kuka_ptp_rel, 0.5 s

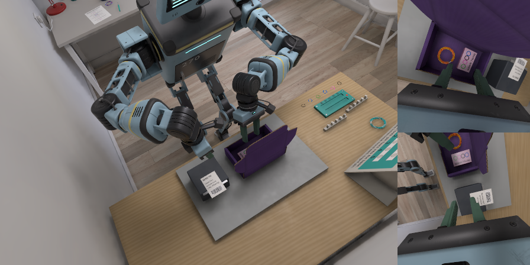R joints 130 41 -83 79 -75 97 -47, 586 -236 221, -1 22 -98, 100 -3 -1, 30. L joints 110 6 -70 85 -119 93 84, 574 -52 137, 33 -16 -93, 16 -96 22, 50. Torso joints 362. Base. Camera 1007 -360 975, -55 15 -82, 49 86 -17

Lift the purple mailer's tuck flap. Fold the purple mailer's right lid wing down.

R: PTP_REL {A1 -0.45, A2 -16.03, A3 -1.35, A4 -24.74, A5 -1.99, A6 -0.17, A7 -10.89}
L: PTP_REL {A1 -7.77, A2 9.80, A3 18.79, A4 -3.08, A5 21.54, A6 -0.54, A7 8.83}
L: GRIP(30.2)
